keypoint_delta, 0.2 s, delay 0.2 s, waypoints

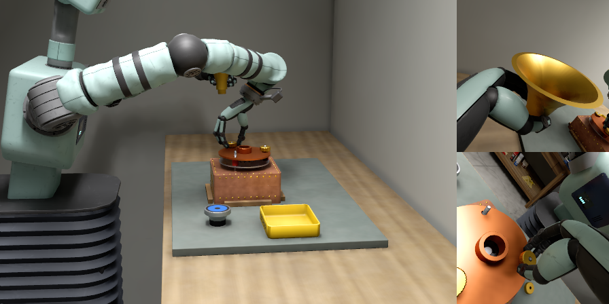R 7 382 1591, 0 100 1, -97 1 -23, 18, tips 13 24 104, 20 55 105, 4 56 104. L -22 285 1970, 9 31 -95, -100 0 -9, 28, tips 13 -18 104, 20 -59 105, 5 -59 104. Base. Camera 1363, 0 25 97, 100 1 0

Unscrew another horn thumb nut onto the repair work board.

R498499502473500510529500484t501518494i498492497m500494498 L499499500514501501486501499t502487497i499508498m500507498 B500500500
